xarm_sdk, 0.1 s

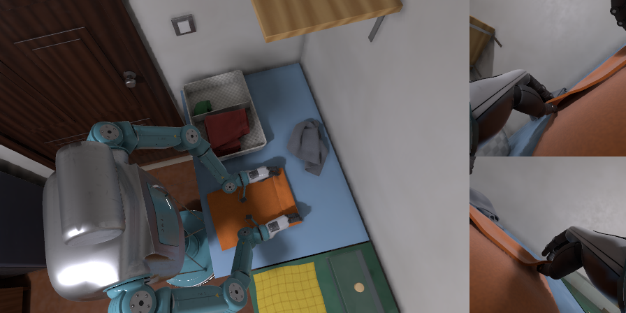R 583 -123 832, 77 0 -64, 64 0 77, 19, tips 16 30 124, 21 64 125, 4 64 125. L 584 92 828, 77 0 -64, -64 0 -77, 0, tips 15 -36 126, 22 -50 126, 6 -51 126. Base. Camera 367 -256 2044, 5 37 -93, 95 -32 -7
right.set_servo_cartesian([582.9, -122.7, 832.0, 130.0, -0.1, 90.0])
right.set_gripper_position(167)
right.move_thumb(15.5, 30.2, 124.1)
right.move_index(21.0, 64.3, 125.1)
right.move_middle(4.1, 63.8, 125.3)
left.set_servo_cartesian([583.9, 91.5, 827.9, -130.0, -0.1, -89.7])
left.set_gripper_position(0)
left.move_thumb(15.3, -36.3, 125.5)
left.move_index(22.3, -49.9, 125.5)
left.move_middle(6.0, -50.9, 126.2)
base.move(0.0, 0.0, 0.0)

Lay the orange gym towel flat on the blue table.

right.set_servo_cartesian([582.8, -122.6, 832.0, 130.0, -0.1, 90.0])
right.set_gripper_position(142)
right.move_thumb(15.0, 31.3, 124.2)
right.move_index(21.0, 62.3, 125.1)
right.move_middle(4.1, 62.1, 125.4)
left.set_servo_cartesian([583.9, 91.4, 827.9, -130.0, -0.1, -89.7])
left.move_thumb(18.0, -67.2, 111.9)
left.move_index(18.6, -30.1, 115.5)
left.move_middle(5.1, -40.1, 120.4)
base.move(0.2, 0.0, 0.0)
